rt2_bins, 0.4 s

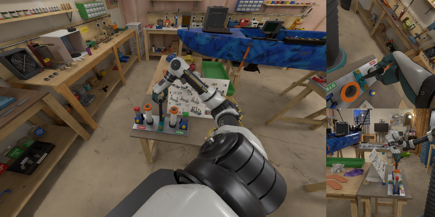R 417 -358 1101, -2 2 -100, 35 94 2, 12, tips 14 32 125, 23 59 126, 7 60 125, -10 43 56, -22 42 51. Base. Head -41 47. Camera 51 -59 1546, 51 -45 -73, -66 -75 0

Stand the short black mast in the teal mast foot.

0 128 128 115 127 129 128 254 128 128 128 128 128 128 128 128 128 128 128 128 128 128 128 128 128 128 128 128
